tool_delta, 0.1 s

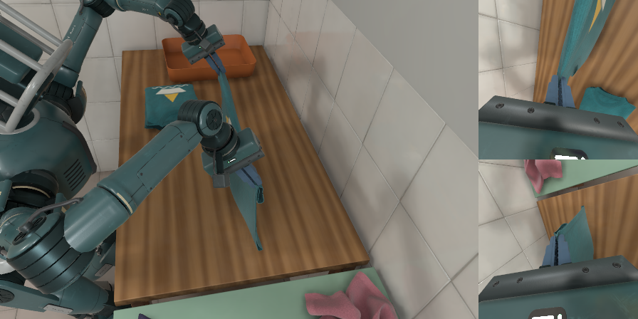R 69 573 517, 53 84 10, -83 54 -17, 3. L -18 574 948, 52 85 10, -83 53 -17, 4. Base. Camera 869, 5 70 71, 100 -6 0

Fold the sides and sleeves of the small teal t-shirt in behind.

R500526505500500500498 L500526505500500500497
